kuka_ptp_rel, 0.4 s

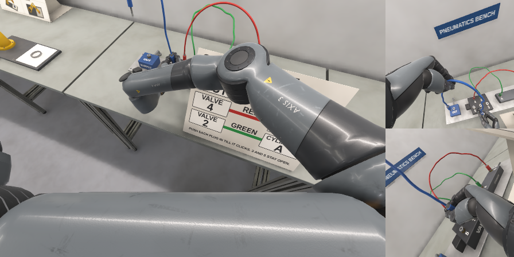R joints 88 -3 -101 57 -164 103 24, 652 83 147, 99 12 -4, 12 -99 4, 0, tips 17 45 122, 24 53 124, 6 48 123, -13 40 62. L joints 95 51 -44 63 89 -84 28, 704 151 495, -6 -33 -94, -97 24 -3, 0, tips 16 -43 124, 24 -51 125, 6 -46 124, -14 -43 57. Torso joints 683. Base. Head 0 62. Camera 114 0 559, 47 0 -88, 0 -100 0

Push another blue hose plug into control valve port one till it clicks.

R: PTP_REL {A1 -2.87, A2 -1.30, A3 1.27, A4 -8.30, A5 -0.44, A6 -2.49, A7 1.47}
R: SET_ring({ring_x -0.1, ring_y 0.5, ring_z -2.8})
L: PTP_REL {A1 -4.28, A2 -1.02, A3 -0.61, A4 3.50, A5 -1.98, A6 3.99, A7 1.80}
